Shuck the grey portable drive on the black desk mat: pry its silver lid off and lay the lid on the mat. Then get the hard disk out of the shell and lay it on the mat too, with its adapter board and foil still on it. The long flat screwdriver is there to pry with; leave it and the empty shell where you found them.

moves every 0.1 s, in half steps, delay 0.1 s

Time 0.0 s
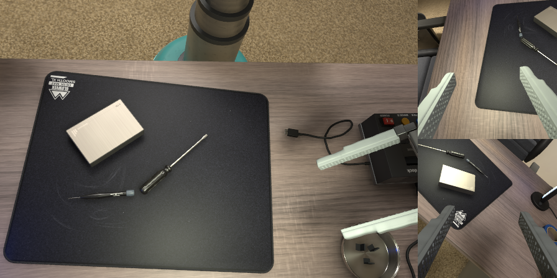C567 R437605358529551419423462448080e445605462 L552605274424561480484512598080e623592344

hold
R500506500 L500506500
R500518500e500518500 L500518500e500518500
R500536500e500536500 L500536500e500536500
R500548500e502546501 L500548500e500546500
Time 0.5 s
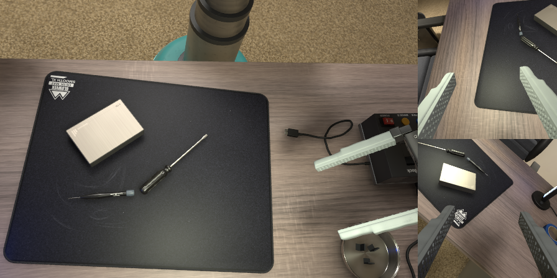C567 R437608358529551419423462448080e445606462 L552608274424561480484512598080e623593344

R500552500e504546502 L500552500e499546502
R500546500e502544501 L500546500e499544502
R500540500e500542500 L500540500e500542500
R500538500e498540499 L500538500e500540500
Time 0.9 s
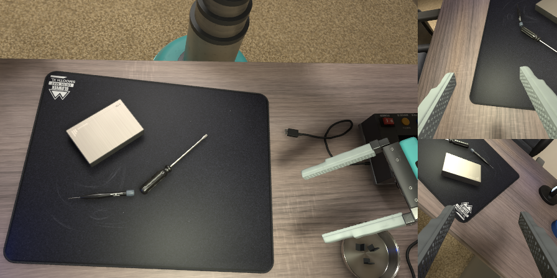C567 R437619358529551419423462448080e446616462 L552619274424561480484512598080e623603344

R500532500e496538498 L500532500e501536498
R500518500e495524497 L500518500e502524496
L500504500
hold
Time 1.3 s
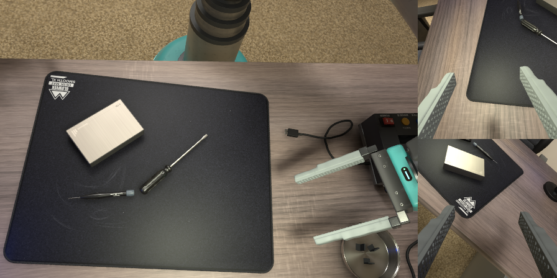C567 R437624358529551419423462448080e445624462 L552624273424561480484512598080e623610344

R500500500
hold
hold
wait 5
R515506485504510497460
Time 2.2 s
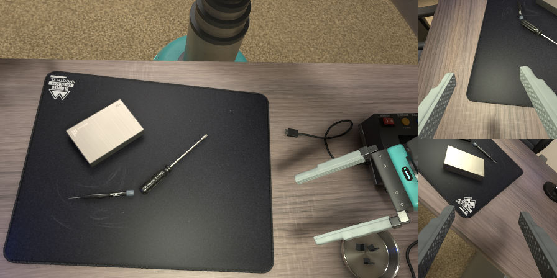C567 R437624358529551419423462448080e445623462 L552624274424561480484512598080e623610344

R534512470510520494460
R554516453516532490462
R567520440521542486500e497526440
R578522432522548484500e507546400
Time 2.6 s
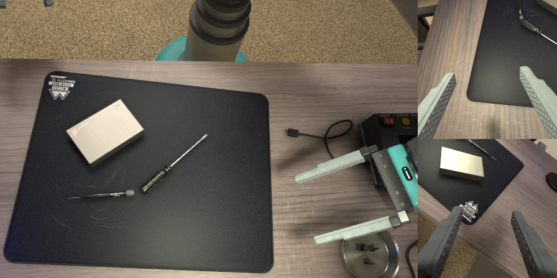C567 R444627352521555419415469457056e444624459 L552624274424561480484512598080e623610344

R582524430522550484500e519552368
R580524429522552484500e535546347
R582522430523554482500e548532338
R583522431523552482500e539498342
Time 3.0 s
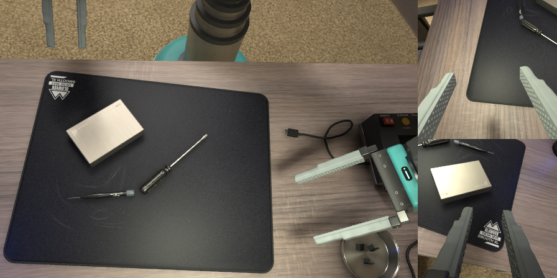C567 R461632337500567426402484486036e448634433 L552624274424561480484512598080e623610344

R584522433524552483500e526466351
R586524434523552485500e529446357
R588524435522550484500e542438367
R589524438523550482500e555432377
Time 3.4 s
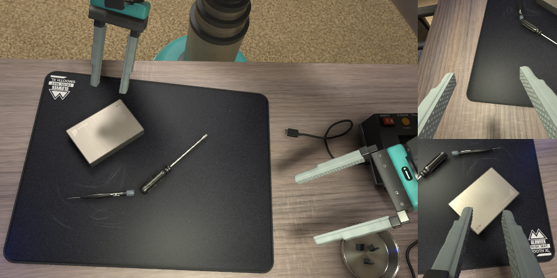C567 R477636324485578439402495518036e456629400 L552624274424561480484512598080e623610344

R589524438523550482500e567424388
R586522439522548484500e577422405
R581520443520544483500e584426422
R565516457516534486500e571440447
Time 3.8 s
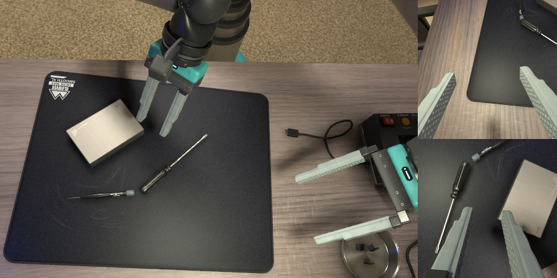C567 R497642308475590463417499556036e470613376 L552624273424561480484512598080e623610344

R544510471510522489500e551458468
R522506484504510493500e525480486
hold
hold
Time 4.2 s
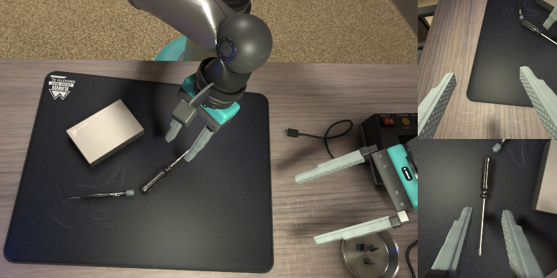C567 R507644301475594476429499570036e482603367 L552624273424561480484512598080e623610344

hold
R501522498500500500484e495502502
R502544496e495502502
R500552496500498500500e495502502
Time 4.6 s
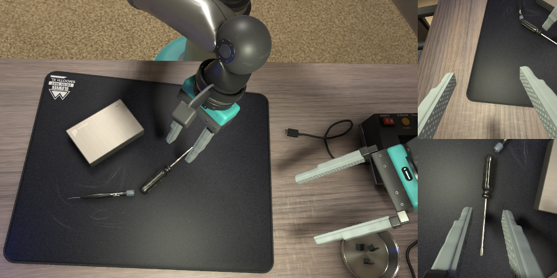C567 R507644301476594476429500570036e481604367 L552624274424561480484512598080e623610344

R503546495e496502503
R502528496e497500501
R501510498
hold
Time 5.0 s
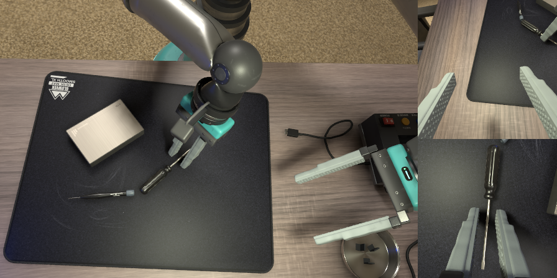C567 R508655300476594476428500570020e481604368 L552624274424561480484512598080e623610344

hold
hold
R500504500
R500510500e498496499
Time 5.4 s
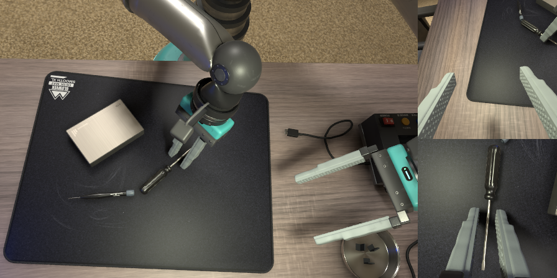C567 R508655300476594476428500570020e480604368 L552624274424561480484512598080e623610344

R500512500e496492498
R500510500e499494497
R500512500e497500501
R502512501
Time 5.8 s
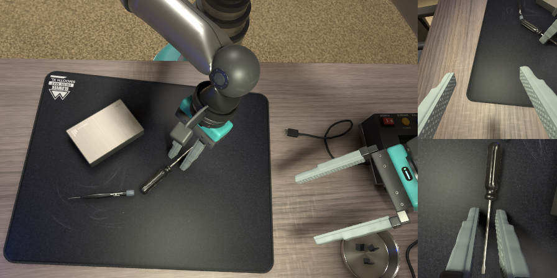C567 R508657300476594476428500570020e480603367 L552624274424561480484512598080e623610344

R500512500
R500500500 L500500500
hold
hold
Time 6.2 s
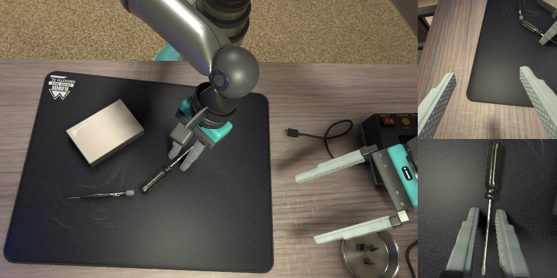C567 R508658300476594475428500570020e480603367 L552624274424561480484512598080e623611344

hold
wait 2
R500500500500500500480
hold
hold
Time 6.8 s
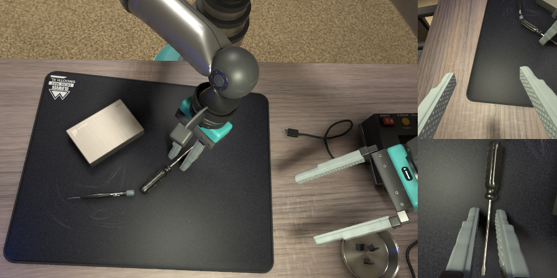C567 R508658300476594476428500570016e480603367 L552624274424561480484512598080e623611344

hold
hold
hold
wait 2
R500476500
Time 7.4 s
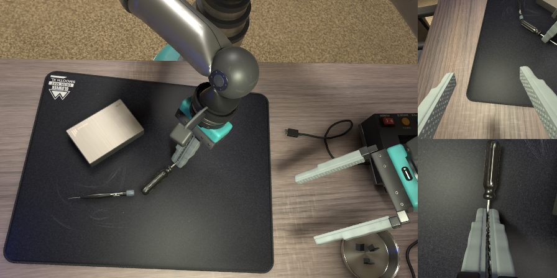C567 R508658300476594476428500570002e480603367 L552624274424561480484512598080e623611344

R499452502498498499500
R492438503494492499500 L500500500
R484440505488482501500
R475450505478466502500
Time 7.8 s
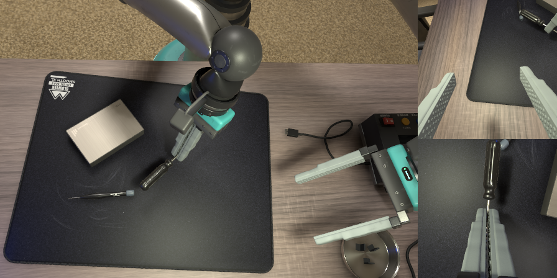C567 R507648300478593471425503566002e477600367 L552624274424561480484512598080e623611344

R472464506470452500500
R469472508466446500500
R469472511466446500500 L497500501502500501464
R470472514466446500500 L482496509504506505500
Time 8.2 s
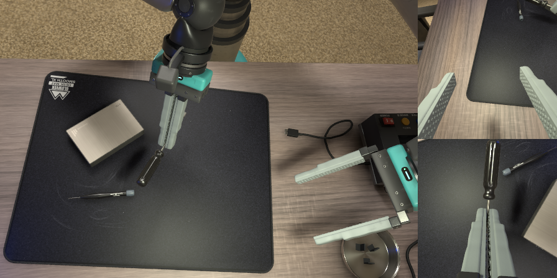C567 R501640302491584446407513535002e458600376 L552624274423561480484512598080e623611344

R472472515466446500500 L463492519511512508500
R472472515465446502500 L439486531519518515500
R474472516466444500500 L420482542526524520500
R473472517466444500500 L406478546528530524500
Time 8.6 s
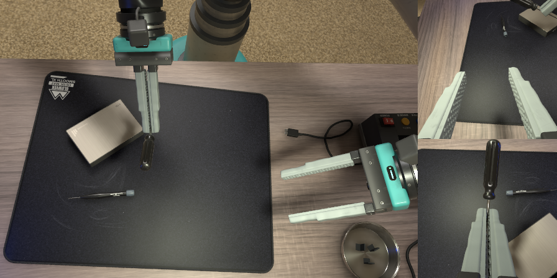C567 R495634306516568428401515492002e440601394 L542622279417556495494500600048e621609340

R472472519466446500500 L405476548528530524500
R480478517473456500500e465464558 L422478541526524520500
R485480512478466500500e475452534 L440484532521520516500
R487484511481470501500e483458525 L448486527518518514500
